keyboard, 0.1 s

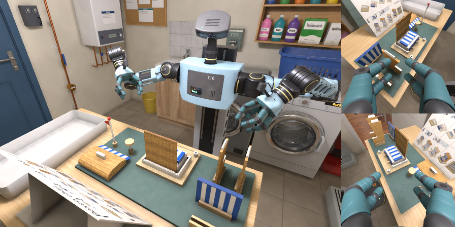R -183 345 788, 40 67 -62, -84 0 -54, 68, tips 19 -42 131, 19 42 131, -19 42 131, -19 -42 131. L 256 350 536, -72 68 -8, -12 0 99, 28, tips 18 22 131, 19 -22 131, -19 -22 131, -19 22 131. Base. Camera 600, 0 50 87, 100 0 0

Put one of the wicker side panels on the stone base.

L> d2 f2 s3 q4 l1
